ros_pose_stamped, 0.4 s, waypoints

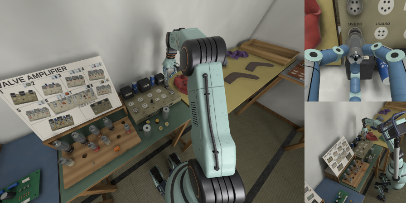R 523 -261 164, 0 1 -100, 49 87 1, 25, tips 0 -20 145, 18 11 146, -18 10 146. Base. Camera 43 170 629, 55 -34 -77, -52 -85 0
pose: {position: {x: 0.5233, y: -0.2605, z: 0.1638}, orientation: {x: -0.251, y: -0.968, z: -0.004, w: 0.002}}
gripper: {position: 0.0247}
thumb: {thumb_x: 0.0000, thumb_y: -0.0198, thumb_z: 0.1450}
index: {index_x: 0.0180, index_y: 0.0107, index_z: 0.1458}
middle: {middle_x: -0.0177, middle_y: 0.0100, middle_z: 0.1457}
base: {forward: 0.0000, left: 0.0000, turn_left: 0.000}

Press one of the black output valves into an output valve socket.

pose: {position: {x: 0.5237, y: -0.2613, z: 0.1653}, orientation: {x: -0.252, y: -0.968, z: 0.002, w: 0.004}}
gripper: {position: 0.0407}
thumb: {thumb_x: 0.0000, thumb_y: -0.0310, thumb_z: 0.1455}
index: {index_x: 0.0276, index_y: 0.0166, index_z: 0.1455}
middle: {middle_x: -0.0272, middle_y: 0.0159, middle_z: 0.1454}
base: {forward: 0.0001, left: -0.0002, turn_left: 0.000}
